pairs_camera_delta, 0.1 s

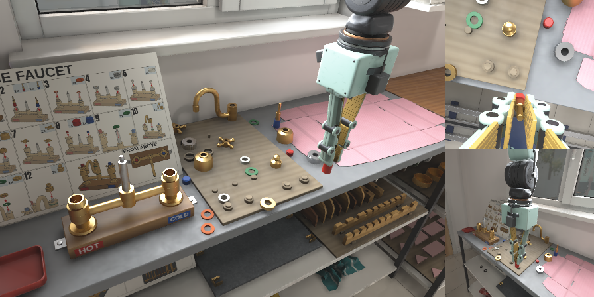R 243 9 737, -5 82 58, 83 -29 48, 14. Camera 1303, 5 -83 -56

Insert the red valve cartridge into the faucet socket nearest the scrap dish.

position x=-40 y=-2 z=-40 rotation rx=-1.3 ry=-2.1 rz=-1.4 grip=-4
